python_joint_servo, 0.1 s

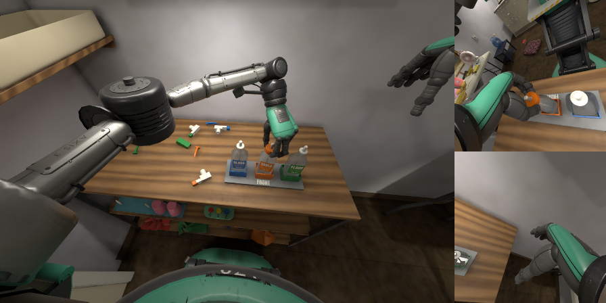R joints 72 79 -40 117 71 -89 42, 477 -352 355, 0 0 -100, 98 -18 0, 96, tips 15 -12 123, 21 106 124, 4 106 125, -13 107 122, -28 104 102. L joints 89 -2 -89 51 120 -94 -101, 451 -94 167, -1 0 -100, 90 44 0, 27, tips 20 -26 124, 24 -68 125, 5 -68 125, -10 -40 61, -21 -40 55. Torso joints 258. Base. Camera 127 8 545, 62 8 -78, 11 -99 -1
right.servo_j([1.255, 1.374, -0.699, 2.035, 1.243, -1.546, 0.730])
right.gripper.move(0.096)
right.move_thumb(0.015, -0.012, 0.123)
right.move_index(0.021, 0.106, 0.124)
right.move_middle(0.004, 0.106, 0.125)
right.move_ring(-0.013, 0.107, 0.122)
right.move_little(-0.028, 0.104, 0.102)
left.servo_j([1.560, -0.034, -1.547, 0.884, 2.098, -1.644, -1.755])
left.gripper.move(0.027)
left.move_thumb(0.020, -0.026, 0.124)
left.move_index(0.024, -0.068, 0.125)
left.move_middle(0.005, -0.068, 0.125)
left.move_ring(-0.010, -0.040, 0.061)
left.move_little(-0.021, -0.040, 0.055)
torso.move(0.258)
base.move(0.000, 0.000, 0.000)

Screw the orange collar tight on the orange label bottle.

right.servo_j([1.255, 1.375, -0.699, 2.035, 1.244, -1.545, 0.730])
left.servo_j([1.566, -0.121, -1.555, 0.771, 2.065, -1.759, -1.936])
left.gripper.move(0.011)
left.move_thumb(0.017, -0.056, 0.114)
left.move_index(0.022, -0.053, 0.121)
left.move_middle(0.006, -0.054, 0.120)
left.move_ring(-0.010, -0.040, 0.059)
left.move_little(-0.021, -0.039, 0.054)
